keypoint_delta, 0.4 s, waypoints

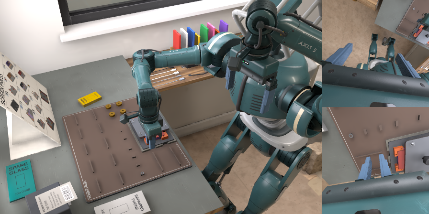R -51 846 822, 1 100 1, -39 0 92, 20. L 207 500 648, 0 100 0, -56 0 83, 110. Base. Camera 936, -1 64 77, 100 2 0

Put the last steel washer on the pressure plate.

R471541425498500498497500498 L500500499499500501499500501 B500500500
